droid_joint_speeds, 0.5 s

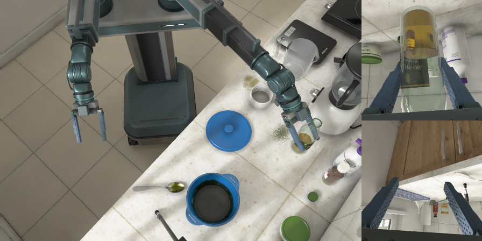R joints 0 3 19 -1 -45 0, 640 -170 122, 70 -1 -71, 0 100 -1, 80. L joints 31 92 117 0 -39 0, 727 584 140, 66 40 -64, -52 85 0, 58. Torso joints 703. Camera 1115 180 1165, -44 -2 -90, 6 100 -6

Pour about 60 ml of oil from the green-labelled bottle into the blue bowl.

[0.00, 0.000, 0.000, 0.00, 0.00, 0.00, 0.00, 0.00, -0.001, -0.001, -0.01, 0.00, -0.01, 0.33, -0.004]
